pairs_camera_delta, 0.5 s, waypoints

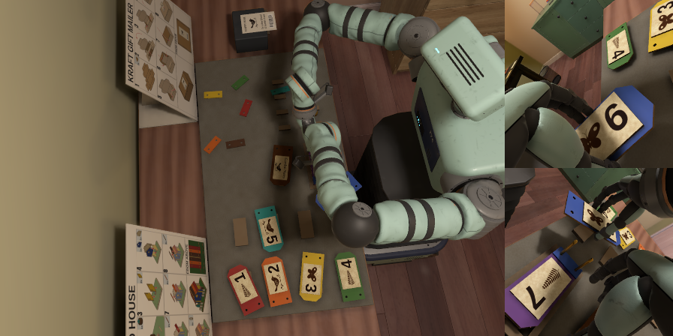R 165 -70 1244, 4 31 95, 17 93 -32, 48, tips 13 -2 104, 12 81 104, 5 37 62. L 234 68 1197, 6 37 93, -61 -72 33, 56, tips 13 -6 104, 18 -74 105, 3 -74 105. Base. Camera 1248, -5 -35 -93

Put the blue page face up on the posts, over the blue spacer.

R: position x=-61 y=-112 z=+55 rotation rx=+3.7 ry=-2.1 rz=-3.1 grip=-1 thumb thumb_x=+0 thumb_y=+0 thumb_z=+0 index index_x=+0 index_y=+0 index_z=+0 middle middle_x=+0 middle_y=+0 middle_z=+0 | L: position x=-11 y=-40 z=+15 rotation rx=+1.9 ry=+15.1 rz=+40.3 grip=-15 thumb thumb_x=+0 thumb_y=-8 thumb_z=+0 index index_x=+0 index_y=+6 index_z=+0 middle middle_x=+0 middle_y=+3 middle_z=+0 | base forward=+0 left=+0 turn_left=+0.0
